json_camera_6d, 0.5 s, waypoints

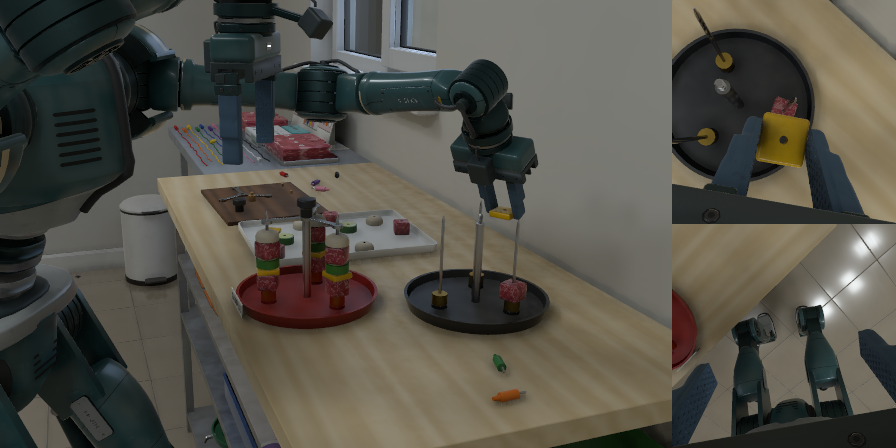R -97 -92 850, -1 95 30, -19 29 -94, 110. L 252 -26 1125, 30 74 60, 75 21 -63, 35. Base. Camera 499, 0 -95 -30
{"right": {"position": [-0.097, -0.092, 0.850], "rotation": [0.981, 0.063, -0.184, -0.194, 0.292, -0.937], "gripper": 0.110}, "left": {"position": [0.252, -0.026, 1.125], "rotation": [0.588, -0.643, 0.490, 0.750, 0.207, -0.628], "gripper": 0.035}, "base": [0.000, 0.000, 0.000]}

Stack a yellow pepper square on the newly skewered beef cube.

{"right": {"position": [-0.097, -0.093, 0.851], "rotation": [0.981, 0.063, -0.184, -0.194, 0.292, -0.936], "gripper": 0.110}, "left": {"position": [0.256, -0.023, 1.120], "rotation": [0.582, -0.646, 0.494, 0.755, 0.203, -0.623], "gripper": 0.031}, "base": [0.000, 0.000, 0.000]}
